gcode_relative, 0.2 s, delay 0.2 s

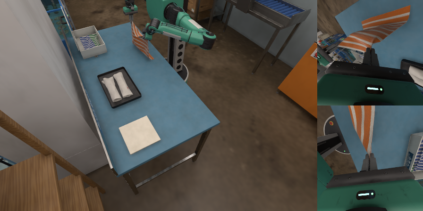R 377 18 223, 5 -1 -100, 100 0 5, 2. L 376 263 209, 13 -68 -72, 47 68 -56, 3. Base. Camera 865 1416 967, -28 -53 -80, -88 48 -1

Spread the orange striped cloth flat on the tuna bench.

T1 G91 G1 X16.4 Y-0.4 Z-15.7 A0.0 B0.0 C0.0 S2.2
T2 G91 G1 X15.9 Y-0.6 Z-15.1 A0.3 B1.8 C1.2 S5.4
